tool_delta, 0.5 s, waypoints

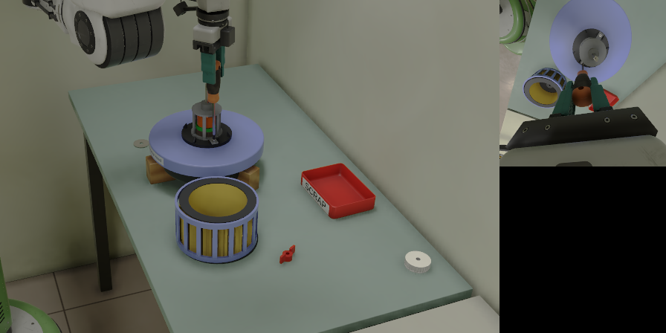R -56 716 1487, 2 100 0, 41 -1 91, 30. Base. Camera 998, 2 54 84, 100 -3 0

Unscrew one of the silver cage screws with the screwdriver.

R499498503499500368491 B500500500
